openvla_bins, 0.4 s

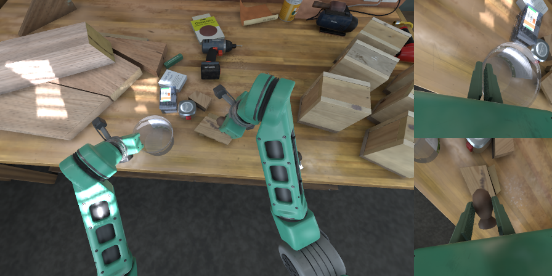R 59 -48 532, -22 9 97, 48 -86 19, 36. L -251 -7 572, -3 -28 96, 97 -23 -4, 6. Base. Head -12 68. Camera 596, 0 -37 -93

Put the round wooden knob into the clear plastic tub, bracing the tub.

64 128 124 119 109 73 63 128 128 128 128 128 128 9 128 128 128 128 128
